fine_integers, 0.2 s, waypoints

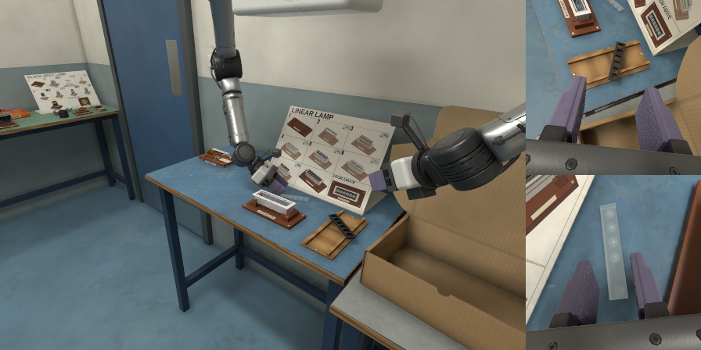R -94 -124 38, -32 72 -62, 91 40 0, 33. L 71 268 253, -41 -71 -57, -87 50 0, 50. Base. Camera 661 434 526, -69 -59 -42, -64 76 -1
-9410,-12394,3829,-12591,-19391,-6178,3333,7068,26845,25285,11249,-19363,5884,4963,0,0,0

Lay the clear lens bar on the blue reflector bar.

-9345,-12466,2633,-12602,-19429,-6141,3333,7064,26832,25284,11248,-19359,5889,4963,5,-22,0
